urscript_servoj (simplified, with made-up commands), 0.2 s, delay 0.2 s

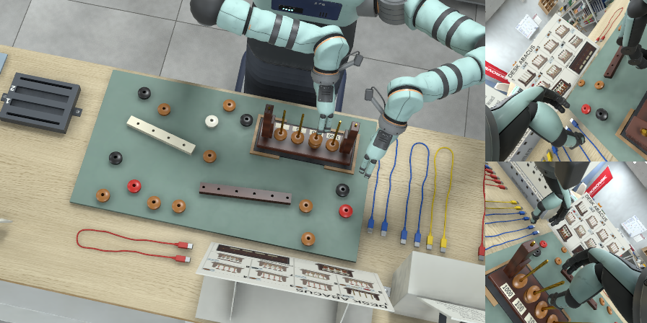R joints 140 33 -87 96 116 -93 116, 496 93 1028, 0 0 -100, 99 12 0, 49, tips 13 9 105, 18 70 105, 4 70 106. L joints 112 81 -72 107 111 -83 65, 581 219 1016, -1 0 -100, -97 24 1, 49, tips 12 -8 104, 18 -70 105, 3 -70 105. Torso joints 130. Base. Camera 1327 0 2583, -40 -5 -92, -18 98 3
right: servoj([2.4500, 0.5844, -1.5198, 1.6740, 2.0213, -1.6313, 2.0236])
right: rq_move(100)
right: set_thumb([0.013, 0.009, 0.105])
right: set_index([0.018, 0.070, 0.105])
right: set_middle([0.004, 0.070, 0.106])
left: servoj([1.9522, 1.4168, -1.2579, 1.8606, 1.9419, -1.4496, 1.1280])
left: rq_move(99)
left: set_thumb([0.012, -0.008, 0.104])
left: set_index([0.018, -0.070, 0.105])
left: set_middle([0.003, -0.070, 0.105])
set_torso([0.130])
set_base([0.000, 0.000, 0.0000])

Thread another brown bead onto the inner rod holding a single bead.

right: servoj([2.3830, 0.7532, -1.4857, 1.6531, 2.0115, -1.6335, 1.8251])
right: rq_move(98)
right: set_index([0.017, 0.070, 0.105])
right: set_middle([0.003, 0.070, 0.106])
left: servoj([1.8667, 1.1890, -1.2658, 1.6282, 1.8017, -1.3374, 1.0136])
left: rq_move(98)
set_base([0.000, 0.000, 0.0001])
